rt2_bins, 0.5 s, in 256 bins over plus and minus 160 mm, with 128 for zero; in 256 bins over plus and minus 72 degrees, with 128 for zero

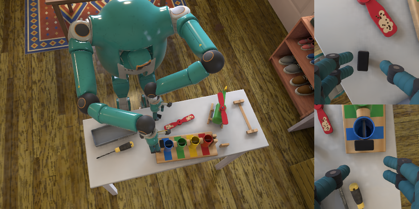R 545 4 184, 2 20 -98, 100 -9 0, 48, tips 0 -33 145, 12 32 147, -12 32 146. L 362 72 70, 11 18 -98, 88 -47 1, 38, tips 0 28 146, 12 -28 147, -12 -27 147. Base. Camera 853 -122 1238, -42 15 -90, 23 97 6

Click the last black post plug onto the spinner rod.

0 128 128 128 128 128 128 158 128 128 128 128 128 128 128 128 128 124 126 123 129 127 127 178 128 128 128 128 128 128 128 128 128 128 128 128
